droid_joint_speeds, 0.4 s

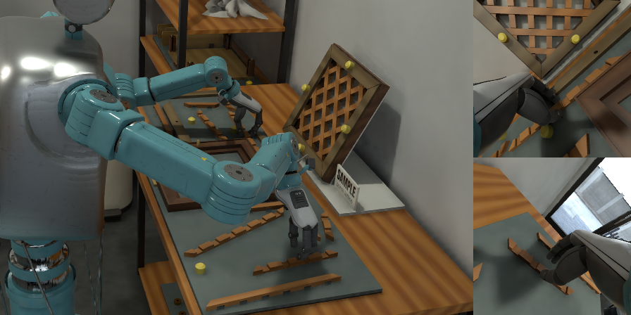R joints 82 52 -83 101 51 -111 135, 508 -373 56, 0 0 -100, 3 -100 0, 26, tips 15 26 124, 21 67 125, 4 67 125. L joints 49 19 -23 84 21 -76 15, 647 221 27, 0 0 -100, -100 10 0, 12, tips 15 -32 124, 21 -58 126, 4 -59 125. Torso joints 220. Base. Camera -177 -1454 965, 38 79 -48, 92 -39 8

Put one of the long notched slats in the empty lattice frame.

[0.00, 0.00, 0.00, 0.00, 0.00, 0.00, 0.00, 0.73, 0.000, 0.000, 0.000, 0.000, 0.000, 0.000, 0.000, 0.000, 0.000, 0.05, 0.11, -0.15, 0.00, 0.12, 0.05, 0.09, 1.00, 0.000, -0.008, -0.002, 0.000, 0.007, -0.001, 0.000, 0.004, -0.001, -0.001, 0.000, 0.000, 0.000]
